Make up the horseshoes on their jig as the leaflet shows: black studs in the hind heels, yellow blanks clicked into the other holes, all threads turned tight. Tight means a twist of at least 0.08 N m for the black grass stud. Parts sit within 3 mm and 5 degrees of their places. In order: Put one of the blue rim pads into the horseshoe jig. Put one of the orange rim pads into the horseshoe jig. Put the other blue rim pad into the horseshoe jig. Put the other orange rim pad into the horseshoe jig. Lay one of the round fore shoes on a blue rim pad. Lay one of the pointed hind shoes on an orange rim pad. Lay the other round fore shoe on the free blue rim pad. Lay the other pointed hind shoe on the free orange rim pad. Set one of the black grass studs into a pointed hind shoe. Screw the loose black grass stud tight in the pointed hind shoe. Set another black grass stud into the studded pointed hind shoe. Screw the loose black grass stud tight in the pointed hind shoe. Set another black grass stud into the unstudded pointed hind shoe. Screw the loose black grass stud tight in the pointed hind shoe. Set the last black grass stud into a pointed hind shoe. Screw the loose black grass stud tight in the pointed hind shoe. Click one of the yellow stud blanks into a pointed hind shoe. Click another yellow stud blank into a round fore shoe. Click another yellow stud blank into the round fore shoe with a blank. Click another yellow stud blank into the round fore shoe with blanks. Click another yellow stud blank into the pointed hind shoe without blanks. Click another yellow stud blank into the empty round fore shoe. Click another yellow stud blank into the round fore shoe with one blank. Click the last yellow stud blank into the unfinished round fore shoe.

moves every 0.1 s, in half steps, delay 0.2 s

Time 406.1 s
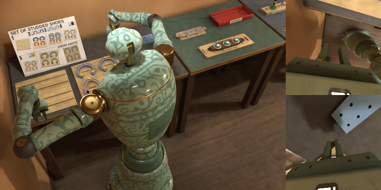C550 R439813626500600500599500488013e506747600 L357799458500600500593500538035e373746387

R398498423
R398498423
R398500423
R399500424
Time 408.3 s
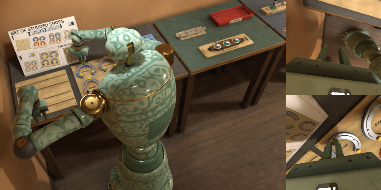C550 R390818588500600501599500488013e460753574 L357799458500600500593500538035e373746387

R503506500
R503514500
R503516500
R501514498
R501512498
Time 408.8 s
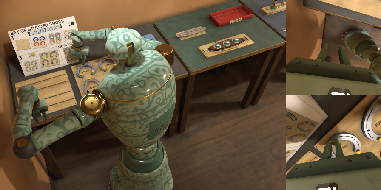C550 R390820588500600501599500488013e461754574 L357799458500600500593500538035e373746387

R500510500
R500506500
hold
hold
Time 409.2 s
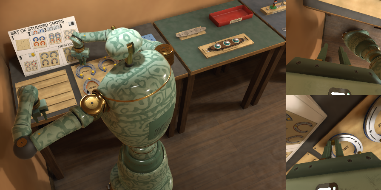C550 R390822588500600501599500488013e460755573 L357799458500600500593500538035e373746387

R502512501
R502516501
R502520501
R502524501
hold
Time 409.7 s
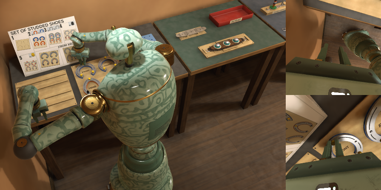C550 R390822588499600501599501488013e460755573 L357799458500600501593500538035e373746387

hold
R503516500
R503510500
R503508500
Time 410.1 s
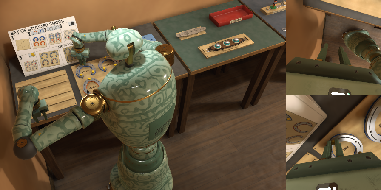C550 R390822588499600501599501488013e460755573 L357799458500600500593500538035e373746387

R500506500
R500504500
hold
hold
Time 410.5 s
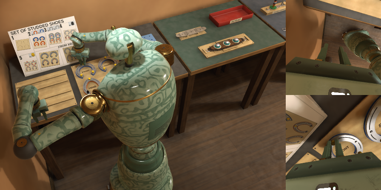C550 R390822588500600501599500488013e460755573 L357799458500600500593500538035e373746387

R503504500500500500513
hold
hold
hold
R500498500
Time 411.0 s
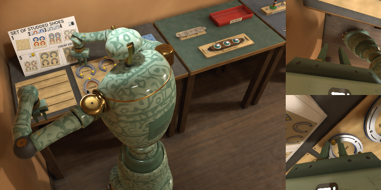C550 R390823587500600501599500488026e460755574 L357799458500600500593500538035e373746387

R502490501
R509468502
R525438504
R552418504
R586410509
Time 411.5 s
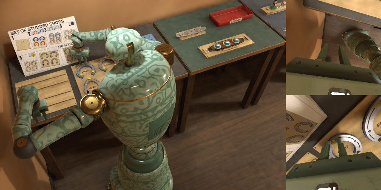C550 R391818588500600501599500488026e464751578 L357799458500600500593500538035e373746387

R610408513498498499500
R625408514
R629418512498498499500
R630434513498496499500
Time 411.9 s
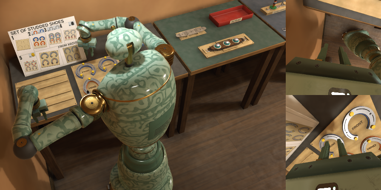C550 R414797591500600501599501489026e486738593 L357799458500600500593500538035e373746387

R630458513
R630482513
R632496514498498499500
R632498514
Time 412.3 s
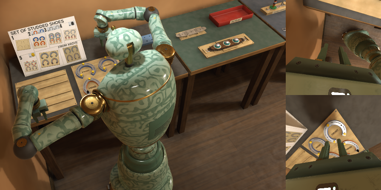C550 R438787594499600501600501490026e514733600 L357799458500600500593500538035e373746387

R630500513500498497500
R625500514
R607502511498498499500
R581504509498498499500
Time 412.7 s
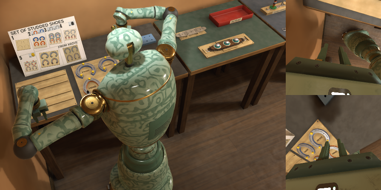C550 R466787597499600501600501492026e542736597 L357799458500600500593500538035e373746387

R551510506
R523516502
R507514500
hold
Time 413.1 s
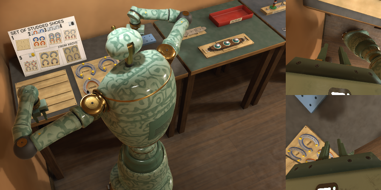C550 R481788599499600500600501493026e553739593 L357799458500600500593500538035e373746387

R500502500
R500500500
hold
hold
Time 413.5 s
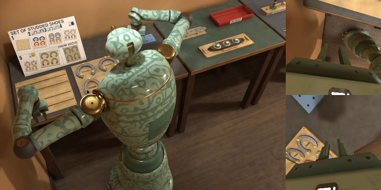C550 R481790599500600500600500493026e553739593 L357799458500600500593500538035e373746387

hold
hold
hold
hold
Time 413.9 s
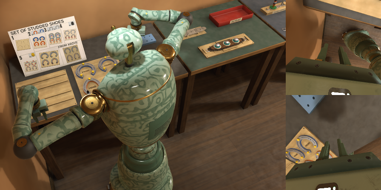C550 R481790599500600500600500493026e553739593 L357799458500600500593500538035e373746387

hold
hold
hold
hold
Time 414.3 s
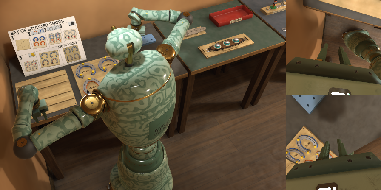C550 R481790599500600500600500493026e553739593 L357799458500600500593500538035e373746387

done
